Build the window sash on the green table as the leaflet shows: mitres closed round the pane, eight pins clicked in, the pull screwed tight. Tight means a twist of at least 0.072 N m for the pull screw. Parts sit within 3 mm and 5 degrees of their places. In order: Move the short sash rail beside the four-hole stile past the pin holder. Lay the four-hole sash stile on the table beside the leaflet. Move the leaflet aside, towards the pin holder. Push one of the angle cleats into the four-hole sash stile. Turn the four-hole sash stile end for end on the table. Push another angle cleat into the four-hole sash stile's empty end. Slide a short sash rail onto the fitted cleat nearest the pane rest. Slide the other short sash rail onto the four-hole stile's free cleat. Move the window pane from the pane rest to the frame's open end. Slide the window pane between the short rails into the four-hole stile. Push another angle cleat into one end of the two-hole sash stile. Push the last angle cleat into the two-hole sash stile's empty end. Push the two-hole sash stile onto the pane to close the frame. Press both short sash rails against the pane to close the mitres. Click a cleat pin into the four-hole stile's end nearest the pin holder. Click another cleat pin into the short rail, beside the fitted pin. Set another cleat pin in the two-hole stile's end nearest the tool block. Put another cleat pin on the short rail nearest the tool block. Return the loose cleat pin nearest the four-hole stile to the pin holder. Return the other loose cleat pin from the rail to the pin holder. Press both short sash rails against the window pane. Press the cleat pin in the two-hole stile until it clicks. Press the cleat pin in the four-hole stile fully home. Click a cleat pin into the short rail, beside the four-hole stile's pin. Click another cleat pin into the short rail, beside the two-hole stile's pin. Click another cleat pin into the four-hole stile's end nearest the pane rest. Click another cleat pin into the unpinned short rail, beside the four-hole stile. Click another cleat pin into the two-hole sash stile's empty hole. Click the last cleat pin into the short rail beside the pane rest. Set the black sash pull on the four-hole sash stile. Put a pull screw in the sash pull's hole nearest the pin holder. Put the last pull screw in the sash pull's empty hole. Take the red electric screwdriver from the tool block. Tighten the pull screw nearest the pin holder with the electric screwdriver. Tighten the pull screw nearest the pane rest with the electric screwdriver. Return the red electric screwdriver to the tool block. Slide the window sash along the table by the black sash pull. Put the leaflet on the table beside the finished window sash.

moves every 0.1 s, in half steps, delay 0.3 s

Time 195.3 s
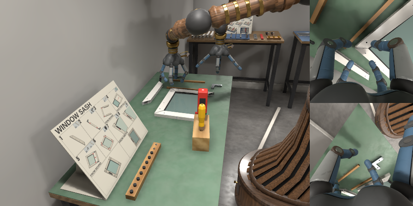C527 R604641637500600500468500405036t500473679i644500659m500528679r354500657e662517704 L522641602501600500597499477084t500552679i552500679m500448679r448500679e548539506

R494500462 L432494486500454504500
L453494490500468504500
R504500500 L477496496499482503500
hold
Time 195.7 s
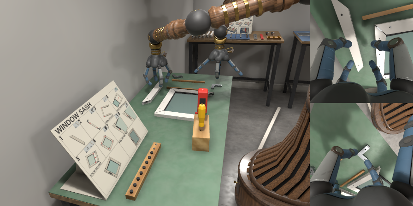C527 R599642616500600500468500405036t500473679i644500659m500528679r354500657e648522693 L497639597502600500595498531084t500552679i552500679m500448679r448500679e548539510

R503498501
hold
hold
hold
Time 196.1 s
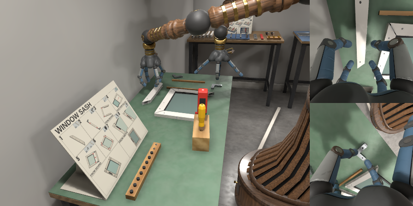C527 R599642614500600500468500405036t500473679i644500659m500528679r354500657e647523693 L490639595501600500589499546084t500552679i552500679m500448679r448500679e549540513

hold
hold
L506496504
hold
hold
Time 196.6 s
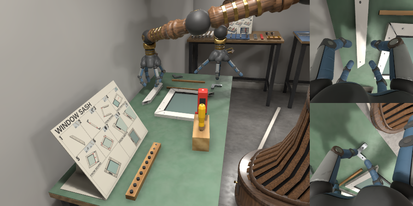C527 R598642614500600500468500405036t500473679i644500659m500528679r354500657e647523693 L490639595500600500589500546084t500552679i552500679m500448679r448500679e549540513

hold
R501520502500502500500 L503522501501502502500
R501542502 L503548503
R501556502500502500500 L505566502e515538533
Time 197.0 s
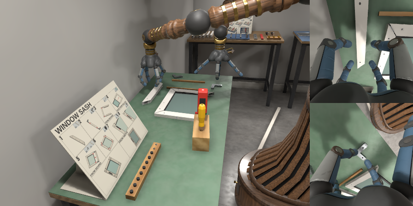C527 R598642614500600500468500405036t500473679i644500659m500528679r354500657e647523693 L491639596500600500589500546084t500552679i552500679m500448679r448500679e549540513

R501556502 L503570503501502502500e515536537
R503546501 L503556501e515532533
R503530501 L504536499e511524528
R504514499 L504514499
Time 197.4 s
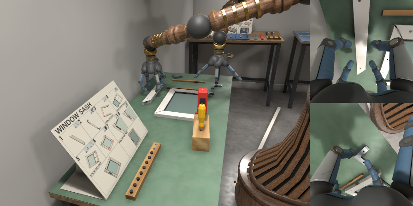C527 R598652615500600500467500406036t500473679i644500659m500528679r354500657e647529692 L491650596500600500590500545084t500552679i552500679m500448679r448500679e550545516

hold
hold
L503498501
Rt500502500i502500498m500498500 Lt500497500i497500500m500503500r502500500
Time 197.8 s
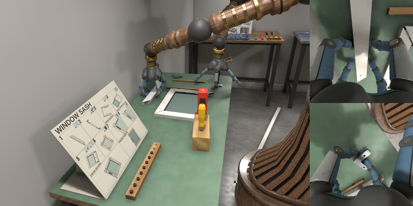C527 R598658615500600500467500406035t500473678i644500659m500528679r354500657e646534690 L491658596499600500590500544084t500552679i552500679m500448679r448500679e552549519

Rt500504500m500495500 Lt500495500i495500500m500505500r504500500
Lt500495500m500505500
Rt500504500m500495500 Lt500495500i495500500m500505500r504500500
Rt500504500m500495500 Lt500495500i495500500m500505500r504500500
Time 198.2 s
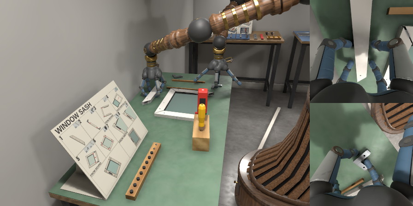C527 R598658615500600500467500406033t500474678i644500660m500527679r354500657e646534690 L491658596499600500590500544081t500550679i550500679m500449679r449500679e552549519

Rt500504500m500495500 Lt500495500i495500500m500505500r504500500
Rt500504500m500495500 Lt500495500i495500500m500505500r504500500
Rt500504500m500495500 Lt500495500i495500500m500505500r504500500
Rt500504500m500495500 Lt500495500i495500500m500505500r504500500
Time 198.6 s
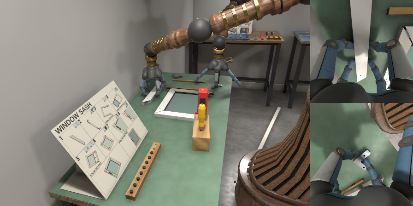C527 R598658615500600500467500406022t500479678i643500660m500521679r354500657e646534690 L491658596499600500590500544069t500544679i544500679m500455679r454500678e552549519

Rt500501499m500497498 Lt500499500i500501500m500505500r504500500
Rt500507495i500499500m500489493r505500504 Lt500501500m500500499r504500501
Rt500512492i496500503m500481488r507500506 Lm500499499r504500500
Rt500514492i492500506m500480488r508500506 Lt500493498i490500497m500509497r506500498
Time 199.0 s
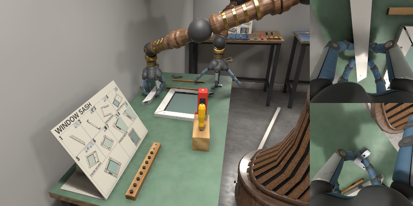C527 R598657615500600500467500406015t500482679i643500660m500517679r354500657e646534690 L491658596499600500590500544060t500539679i540499679m500460679r458500679e552549519

Ri492500506r508500506 Lt500487495i481500493m499518494r514500494
R502496499i495500504r508500506 Lt500483493i476500490m499524490r521500490
R502478499i498500501r508500505 Li479503491m498520491r519498491
R500456504r508500505e498468505 Li482506492m496517492r518495492
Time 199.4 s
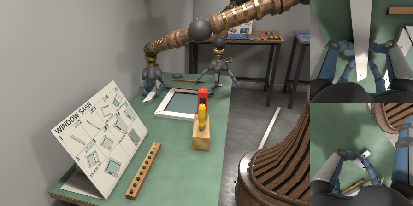C527 R598658615500600500467500406013t500483677i634500668m500515678r361500663e646534690 L491658596500600500590500544056t500538679i539499679m501462678r461501678e552549519

R488448530r508500505 Li483508493m495516493
R476452559i495500503r508500505 Li483509493r517493493
R469470592i494500504r509500505
R472490614i494500503r509500504e544480536 Li483510493m494516493r516492493
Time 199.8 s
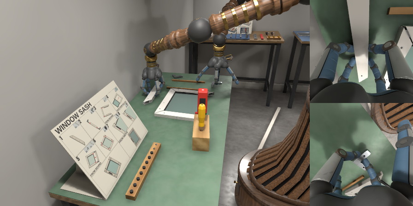C527 R597652616500600500467500406013t500483677i629500671m500516678r371500670e646530691 L491658596499600500590500544048t500535677i534495677m503467677r464504677e552549519

R494500623e555482541
R522500622r504500502e564484544 Li483512492m493516493r516491493
R559500606i496500502m501481488e579482548
R587498586i495500502e587480547 Li483513492m492516493r516490493
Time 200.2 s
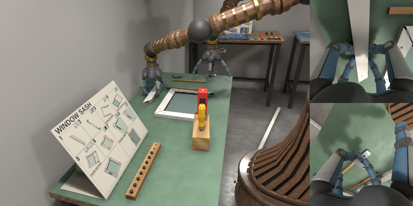C527 R591647637500600500467500406013t500483677i623500674m499516678r382500675e654523698 L491658596499600500590500544049t500535677i535496677m503467677r464504677e552549519

R600500564503498501500
R600506542i496500501 Li483514492m491516493r516489494
R567520517
R530534499
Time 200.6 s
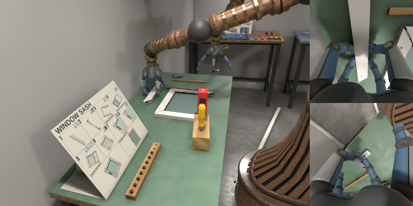C527 R605647659500600500467500406013t500483677i619500676m500516678r384500677e672518709 L491658597499600500590501544049t500535678i535496677m503467677r464503677e552549519

R509526494 Li483515492m490516493r516488493
hold
Lm489517493r516487493
R503496497
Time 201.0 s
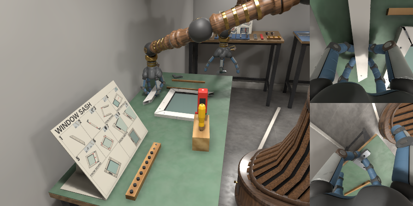C527 R618653663500600500468500405013t500483677i616500677m500515678r384500677e684519714 L491658597499600500590501544049t500535678i535497677m503467677r464503677e552549519

hold
Lm488517492r516486493
hold
hold
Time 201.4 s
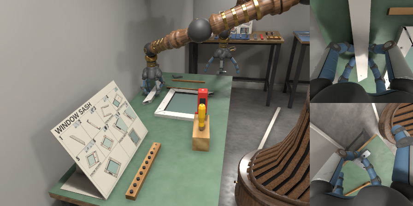C527 R617653663500600500468500405013t500483677i616500677m500515678r384500677e684520714 L491658597499600500590501544049t500535678i535497677m503467677r464503677e552549519

Lm487517491
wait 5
Rm499481488 Li484515492m486517491
hold
hold
hold
